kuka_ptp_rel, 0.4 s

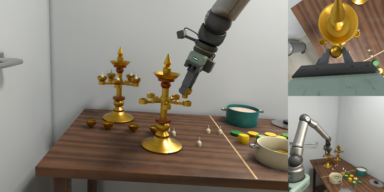R joints -11 13 -33 117 32 41 117, 509 -103 214, 32 12 -94, 35 -93 0, 41. Torso joints 480. Base. Camera -4 566 376, 71 -67 -23, -68 -73 5

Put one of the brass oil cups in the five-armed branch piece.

PTP_REL {A1 2.57, A2 2.09, A3 0.03, A4 -1.70, A5 1.56, A6 1.76, A7 -3.84}
GRIP(1.4)
